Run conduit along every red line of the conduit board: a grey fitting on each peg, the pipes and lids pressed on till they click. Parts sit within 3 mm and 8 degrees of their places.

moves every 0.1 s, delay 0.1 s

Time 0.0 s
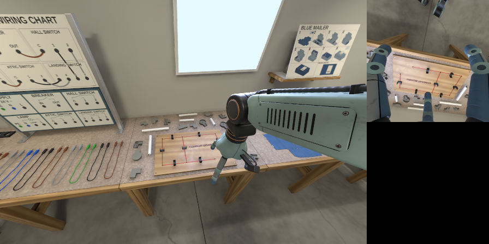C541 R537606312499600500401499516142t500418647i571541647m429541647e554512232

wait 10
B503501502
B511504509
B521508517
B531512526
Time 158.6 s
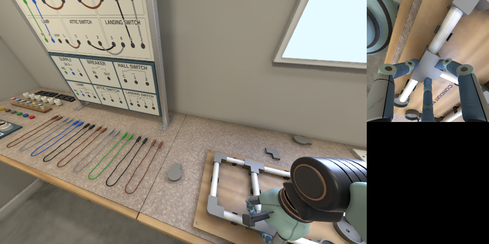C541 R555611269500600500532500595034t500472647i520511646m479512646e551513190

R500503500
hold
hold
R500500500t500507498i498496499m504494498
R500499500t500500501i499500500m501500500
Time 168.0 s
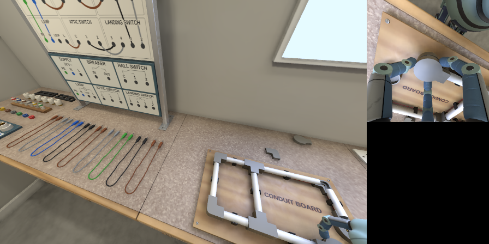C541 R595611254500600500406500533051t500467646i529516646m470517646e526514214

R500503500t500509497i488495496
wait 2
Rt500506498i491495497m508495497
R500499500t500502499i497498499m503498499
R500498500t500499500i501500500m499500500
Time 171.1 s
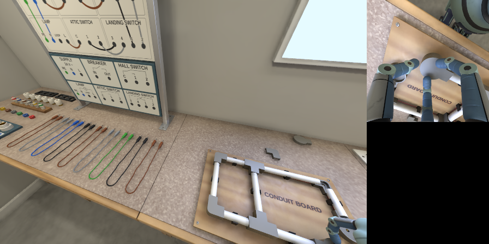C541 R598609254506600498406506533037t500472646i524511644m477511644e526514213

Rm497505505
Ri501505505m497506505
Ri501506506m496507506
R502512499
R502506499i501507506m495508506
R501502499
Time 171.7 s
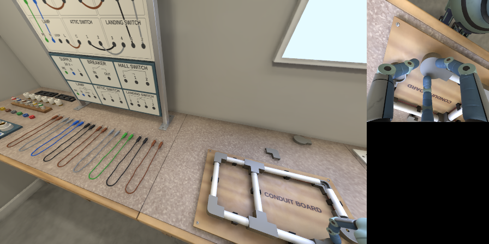C541 R599608254506600498406506533037t500472646i523512646m478512646e525514213

R500497501500502499500m494507504
R500492510500509499500i503505502
R502490522501517499500i502501500m497502500
R504492536502528499500i500497497m502497497
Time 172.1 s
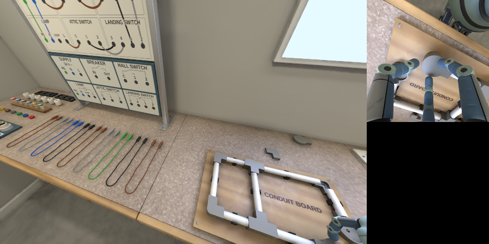C541 R599605256506600498410507542045t500472646i525518650m473519651e528513212

R505496546503538500500i499496497m503495496
R505499552503542500500
R505501553503544500500
R505502553504544500500
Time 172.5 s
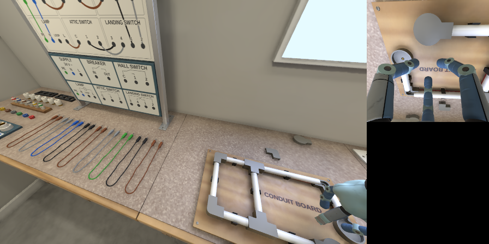C541 R600604277505600497446505584040t500472646i524514647m476514647e543511220

R505502553504544500500
R505502554503544501500
R505501553503543501500
R505501554503544500500
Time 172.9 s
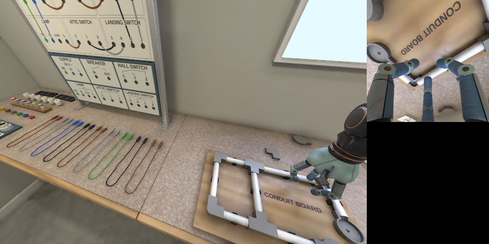C541 R602604300503600498509502600040t500472646i524514647m476514646e555514235

R505502553503544500500
R506502552503543501500
R506501550502541501500
R505501542502535501500
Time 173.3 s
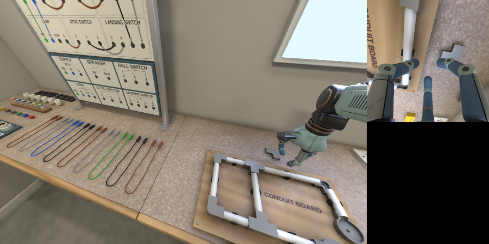C541 R604605323501600499568500573040t500472646i524514647m476514646e564521252

R503501531502526500500
R502500516501514500500
hold
R501500500501501500500
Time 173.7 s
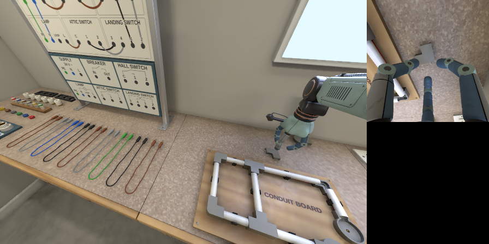C541 R605605334500600499588500548040t500472646i524514647m476514646e567524258

hold
hold
R498509500t500494500i505503499m495503500
R497519500t500493500i507503499m494503500
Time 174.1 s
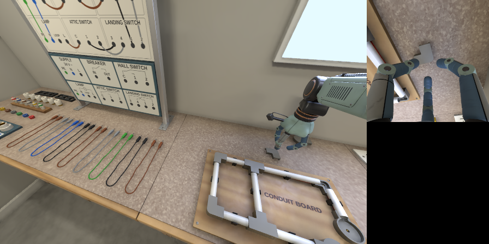C541 R605606334500600500588500548040t500472646i524514647m476514646e567524258

R497525500i506503500
R498526500t500497500m497502500
R499520500
R500513500
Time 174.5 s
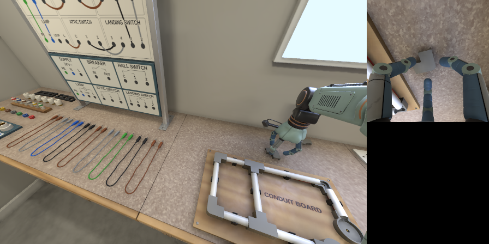C541 R604616334500600500588500548053t500465647i530517647m470517647e567526260

R500506500
R500502500
hold
hold
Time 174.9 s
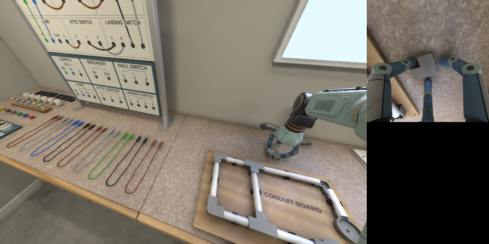C541 R604618334500600501588499548054t500465647i530517646m470518647e567526261

Rt500512500i490494500m510494500
hold
Rt500512500i489494500m510494500
Rt500502499i498499499m502498499
Rt500505498i494497497m506496497
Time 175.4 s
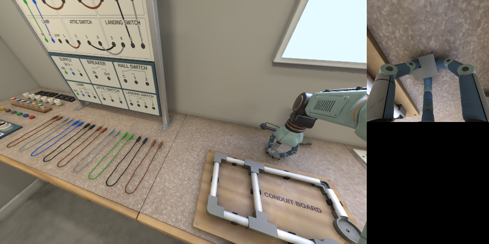C541 R604618334500600501588499548035t500476647i522513647m478513647e567526261

Rt500508496i489494495m511493495
R501495498t500510496i488493495m512493495
R503483495
R509474485i490494496
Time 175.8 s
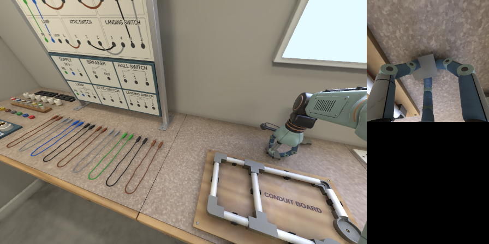C541 R604617334500600500588500548032t500477646i521512646m479512646e567525259

R517474470
R524480458
R527487452499501500500
R527493451
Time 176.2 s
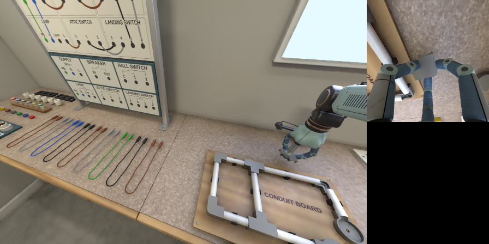C541 R613607320500600501588499548032t500477646i521512646m479512646e565519249

R527496451
R524499457499501500500
R518505468
R512506480
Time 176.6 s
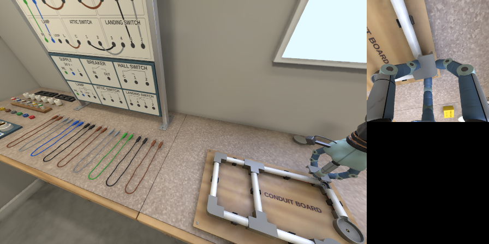C541 R624606300500600501589500546032t500477646i521512646m479512646e563517242

R505503492
hold
R500501500500500500500
hold
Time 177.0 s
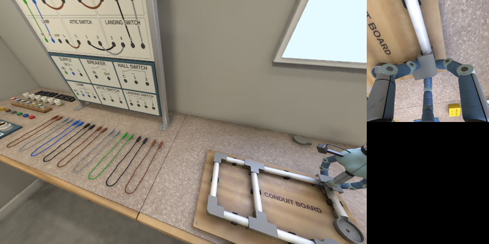C541 R626607296500600500589500546032t500477646i521512646m479512646e564516242

R500500500
R500502501
R501506501
R501508501500501500500
